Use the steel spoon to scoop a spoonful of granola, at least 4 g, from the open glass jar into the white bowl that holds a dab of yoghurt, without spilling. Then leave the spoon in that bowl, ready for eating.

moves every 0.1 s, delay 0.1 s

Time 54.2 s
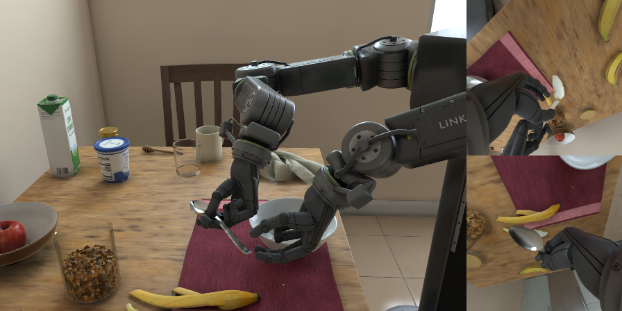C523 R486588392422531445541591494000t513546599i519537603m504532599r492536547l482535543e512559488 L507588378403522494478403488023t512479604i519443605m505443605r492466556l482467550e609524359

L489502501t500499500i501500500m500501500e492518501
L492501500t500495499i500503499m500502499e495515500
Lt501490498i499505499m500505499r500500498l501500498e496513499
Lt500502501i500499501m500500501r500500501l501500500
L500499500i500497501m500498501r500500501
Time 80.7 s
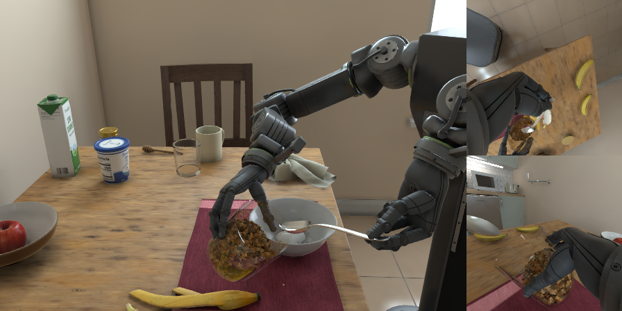C523 R503599403513578438414478454081t513487602i517589604m503588605r489587602l477578591e525584515 L543576363410529467470405500000t513465604i520458605m505455605r491464547l482465543e635515348

R501498501
hold
R501498502
hold
R501498501t500547500i500467502r500493501l500499500
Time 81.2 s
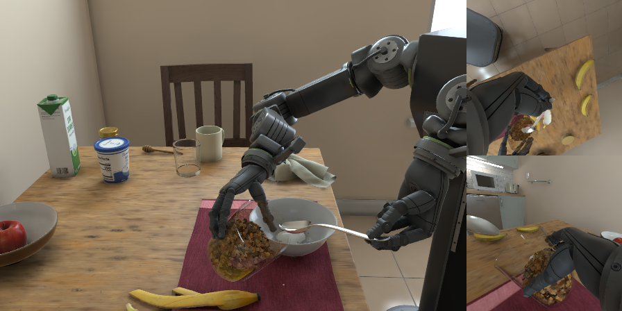C523 R503599403513578438414478454081t513487602i517589604m503588605r489587602l477578591e525584515 L543576363410529467470405500000t513465604i520458605m505455605r491464547l482465543e635515348

hold
Rt499547500l500501500
hold
hold
hold
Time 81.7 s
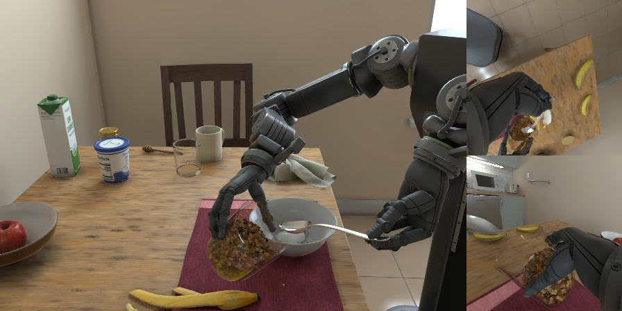C523 R503599403513578438414478454081t512487602i517589604m503588605r489587602l476579590e525584515 L543576363410529467470405500000t513465604i520458605m505455605r491464547l482465543e635515348

hold
Rm501479500r501493501l500498501
hold
L501500501
L499501502499500499500
